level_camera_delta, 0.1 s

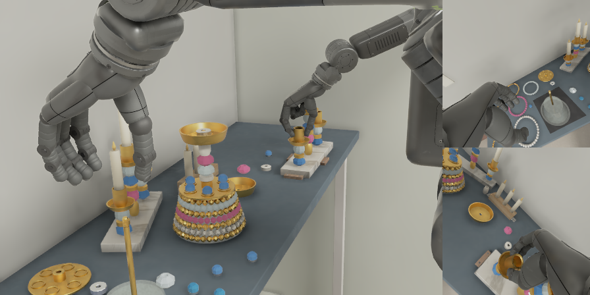R 186 404 1307, 0 100 0, -97 0 23, 21, tips 14 29 124, 24 65 125, 5 65 125, -10 42 57, -22 42 51. L -119 182 500, 8 98 18, 91 0 -41, 47, tips 15 -16 124, 21 -78 126, 4 -78 125, -12 -78 122, -27 -80 109. Base. Camera 518, -2 32 95, 100 5 0

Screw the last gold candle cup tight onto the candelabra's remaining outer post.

R500500499500527500485t503519494i498490497m500491496r499501499l500500501 L500500500500500500501t500500500i500500500m500500500r500500500l500500500 B500500500
